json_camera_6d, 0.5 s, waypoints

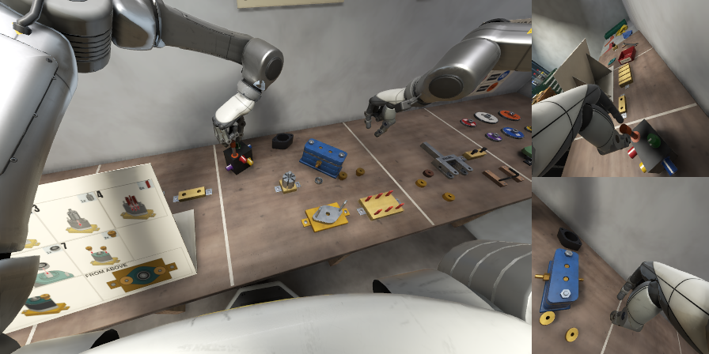R 335 -151 556, 14 57 81, -29 -75 59, 13, tips 15 30 134, 17 72 135, 7 47 80, -11 43 71. L -107 -113 559, -1 61 79, 84 -42 34, 12, tips 15 -30 134, 17 -71 135, 7 -47 75, -11 -44 66. Base. Head -9 52. Camera 1366, 0 -61 -79
{"right": {"position": [0.335, -0.151, 0.556], "rotation": [-0.946, 0.320, -0.057, -0.291, -0.755, 0.588], "gripper": 0.013, "thumb": [0.015, 0.030, 0.134], "index": [0.017, 0.072, 0.135], "middle": [0.007, 0.047, 0.080], "ring": [-0.011, 0.043, 0.071]}, "left": {"position": [-0.107, -0.113, 0.559], "rotation": [-0.536, -0.669, 0.516, 0.844, -0.418, 0.335], "gripper": 0.012, "thumb": [0.015, -0.030, 0.134], "index": [0.017, -0.071, 0.135], "middle": [0.007, -0.047, 0.075], "ring": [-0.011, -0.044, 0.066]}, "base": [0.000, 0.000, 0.000], "head": [-0.154, 0.907]}

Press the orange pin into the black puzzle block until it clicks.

{"right": {"position": [0.335, -0.151, 0.556], "rotation": [-0.946, 0.320, -0.057, -0.291, -0.755, 0.588], "gripper": 0.012, "thumb": [0.015, 0.031, 0.134], "index": [0.017, 0.071, 0.135], "middle": [0.007, 0.047, 0.080], "ring": [-0.011, 0.043, 0.071]}, "left": {"position": [-0.122, -0.116, 0.539], "rotation": [-0.536, -0.669, 0.516, 0.844, -0.418, 0.335], "gripper": 0.012, "thumb": [0.015, -0.031, 0.134], "index": [0.016, -0.070, 0.135], "middle": [0.007, -0.047, 0.079], "ring": [-0.011, -0.043, 0.070]}, "base": [0.000, 0.000, 0.000], "head": [-0.154, 0.904]}
